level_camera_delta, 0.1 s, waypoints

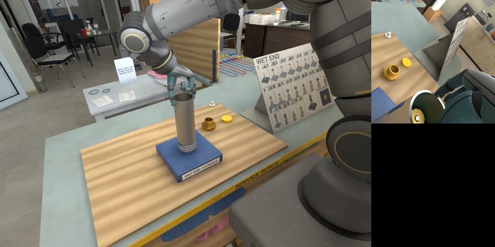R -25 252 507, -2 100 0, 84 1 54, 36, tips 11 6 105, 12 72 105, 6 37 53. Base. Camera 1273, -4 56 83, 100 7 0

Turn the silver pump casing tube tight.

R500500499500536498484t504519498i502480497m500500500 B500500500
